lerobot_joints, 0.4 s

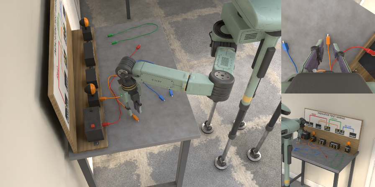R joints -70 107 85 96 78 99 39, 698 205 896, -5 12 -99, 91 41 0, 28. Torso joints 586. Base. Camera 763 974 1963, -8 -62 -78, -98 17 -3
{"j1.pos": -70.0, "j2.pos": 106.6, "j3.pos": 85.0, "j4.pos": 96.3, "j5.pos": 77.6, "j6.pos": 98.7, "j7.pos": 38.9, "grip.pos": 23, "t1.pos": 586.5, "forward.pos": 0.0, "left.pos": 0.0, "turn_left.pos": 0.0}

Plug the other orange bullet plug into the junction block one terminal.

{"j1.pos": -70.0, "j2.pos": 105.3, "j3.pos": 86.5, "j4.pos": 97.0, "j5.pos": 78.9, "j6.pos": 97.3, "j7.pos": 37.2, "grip.pos": 23, "t1.pos": 586.4, "forward.pos": 0.2, "left.pos": 0.0, "turn_left.pos": 0.0}
